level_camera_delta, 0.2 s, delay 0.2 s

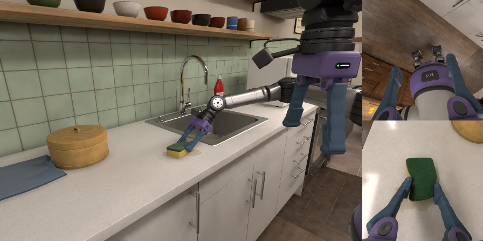R 11 341 775, -62 67 -41, -54 1 84, 44. L 205 121 323, 0 100 0, 0 0 100, 100. Camera 367, 0 30 96, 100 1 0

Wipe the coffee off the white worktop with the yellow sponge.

R464491535501501500499 L500500501500500500500
